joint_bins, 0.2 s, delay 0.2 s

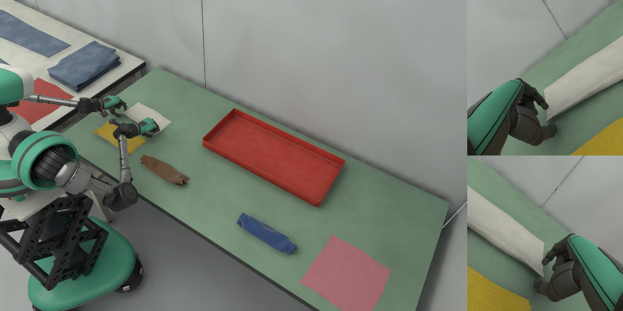R joints 31 29 -47 105 -11 -64 59, 566 -106 23, 37 -4 -93, 93 -3 37, 15, tips 15 26 124, 15 68 125, 7 43 74, -10 40 66, -21 39 59. L joints 56 45 -76 104 3 -55 79, 581 124 23, 35 -4 -93, -93 3 -36, 16, tips 15 -25 125, 15 -69 125, 7 -44 74, -10 -40 66, -21 -39 60. Torso joints 253. Base. Camera -229 -1110 1274, 55 36 -76, 57 -82 3

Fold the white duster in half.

130 130 130 131 136 127 124 54 128 126 128 129 130 128 128 128 128 128 128 128 128 128 128 130 129 129 130 132 126 125 43 128 128 127 128 128 128 128 128 128 128 128 128 128 128 128 128 128 128 128
